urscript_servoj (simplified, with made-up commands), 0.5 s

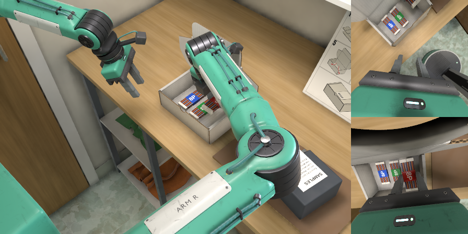R joints 96 15 -101 78 88 -78 67, 696 -24 95, 19 -1 -98, -6 -100 0, 35. L joints 111 45 -106 117 94 -64 13, 548 134 163, 22 -25 -94, -84 -53 -6, 38. Torso joints 547. Base. Camera 122 -513 909, 42 50 -76, 69 -72 -9
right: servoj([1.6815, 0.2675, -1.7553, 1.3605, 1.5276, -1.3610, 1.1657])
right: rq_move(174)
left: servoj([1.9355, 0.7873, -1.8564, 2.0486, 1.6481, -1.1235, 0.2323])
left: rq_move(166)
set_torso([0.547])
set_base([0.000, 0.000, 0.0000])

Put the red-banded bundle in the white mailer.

right: servoj([1.5916, 0.2487, -1.8158, 1.3340, 1.4614, -1.2595, 1.2046])
right: rq_move(151)
left: servoj([1.9346, 0.7877, -1.8569, 2.0500, 1.6465, -1.1222, 0.2333])
set_torso([0.548])
